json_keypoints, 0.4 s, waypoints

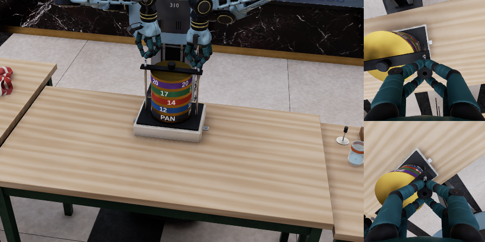R 340 -16 308, 0 0 -100, -63 -78 0, 2, tips 19 -7 130, 19 11 130, -19 6 131, -19 -6 130. L 365 169 307, 0 1 -100, 17 99 0, 0, tips 19 8 130, 19 -6 130, -19 -8 130, -19 9 130. Base. Camera 1892 354 1145, -80 -12 -58, -17 98 3
{"right": {"points": [339.6, -16.5, 427.8, 346.9, -8.0, 307.8, 333.2, -24.9, 307.7], "thumb": [19.3, -7.0, 130.2], "index": [18.6, 11.0, 130.5], "middle": [-18.6, 6.3, 130.7], "ring": [-18.6, -6.1, 130.2]}, "left": {"points": [365.7, 168.2, 427.3, 367.1, 178.7, 307.3, 363.8, 158.9, 307.2], "thumb": [19.1, 7.7, 130.0], "index": [18.6, -6.2, 130.3], "middle": [-18.6, -8.4, 130.2], "ring": [-18.6, 9.5, 130.2]}, "base": [0.0, 0.0, 0.000]}

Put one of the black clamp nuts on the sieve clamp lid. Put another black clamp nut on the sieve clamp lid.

{"right": {"points": [346.7, -23.9, 425.3, 353.5, -16.1, 305.4, 340.9, -31.6, 305.3], "thumb": [18.1, 0.2, 126.9], "index": [18.6, -0.3, 125.1], "middle": [-18.6, -6.8, 124.0], "ring": [-18.6, 5.5, 124.5]}, "left": {"points": [354.7, 168.5, 425.3, 356.0, 179.0, 305.4, 352.7, 159.3, 305.3], "thumb": [18.7, 1.2, 127.2], "index": [18.6, 5.8, 124.5], "middle": [-18.6, 2.6, 125.3], "ring": [-18.6, -2.7, 125.0]}, "base": [0.1, 0.0, 0.000]}
